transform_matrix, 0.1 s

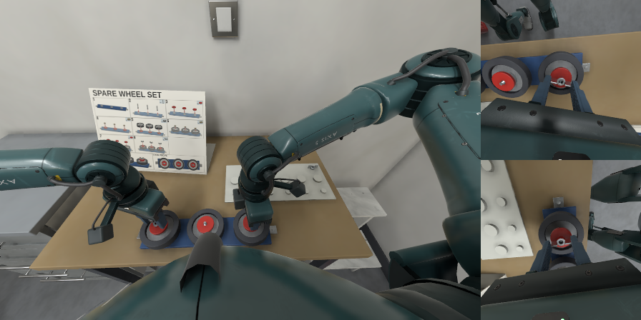R 292 -77 87, -1 0 -100, -100 0 1, 38. L 326 170 87, 0 0 -100, 43 90 0, 38. Base. Head -10 45. Camera 110 -14 483, 70 -12 -70, -17 -99 0
right matrix: -0.001 -1.000 -0.007 0.292 -1.000 0.001 0.002 -0.077 -0.002 0.007 -1.000 0.087; gripper: 0.038
left matrix: -0.902 0.432 -0.003 0.326 0.432 0.902 -0.002 0.170 0.002 -0.003 -1.000 0.087; gripper: 0.038
base: 0.000 0.000 0.000
head: -0.172 0.781

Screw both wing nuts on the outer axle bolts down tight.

right matrix: -0.501 -0.866 -0.005 0.292 -0.866 0.501 0.005 -0.077 -0.002 0.007 -1.000 0.087; gripper: 0.028
left matrix: -0.573 0.820 0.004 0.326 0.820 0.573 -0.004 0.170 -0.005 0.001 -1.000 0.087; gripper: 0.028
